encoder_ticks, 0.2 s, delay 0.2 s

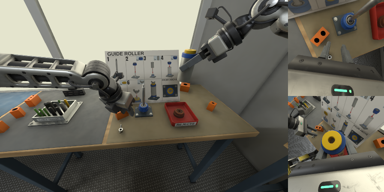R joints 116 56 -90 97 -60 66 -17, 496 -157 1049, 35 61 -71, 87 -50 0, 50. L joints 111 39 -106 118 -92 63 57, 432 71 870, 31 -25 -92, -42 -90 10, 34. Torso joints 267. Base. Head 0 34. Camera 129 0 1158, 83 0 -56, 0 -100 0
3365,2686,1019,3152,1368,2794,1853,50,3314,2489,846,3392,1002,2761,2695,34,267,0,0,2048,2048,2436

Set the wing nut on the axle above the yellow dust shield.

3378,2532,1000,3147,1311,2713,1997,39,3342,2432,819,3348,1143,2885,2874,34,267,0,0,2048,2048,2437
